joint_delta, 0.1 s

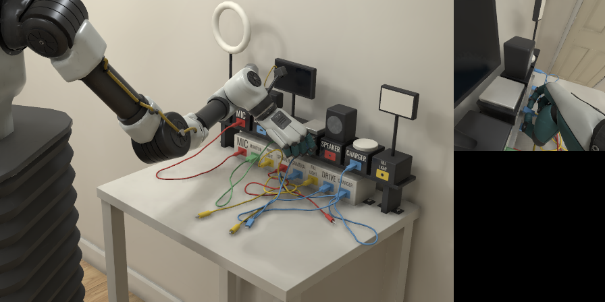R joints 23 25 67 -20 -87 122, 469 -573 86, 36 -23 -90, -55 -84 0, 2, tips 18 34 106, 20 57 108, 7 46 63, -10 43 56, -22 42 50. Torso joints 422. Base. Camera -1128 -805 809, 88 23 -41, 26 -97 1

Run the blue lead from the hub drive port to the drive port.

R508501494499501496498t504516491i501484489m500499500r500500500l501499501
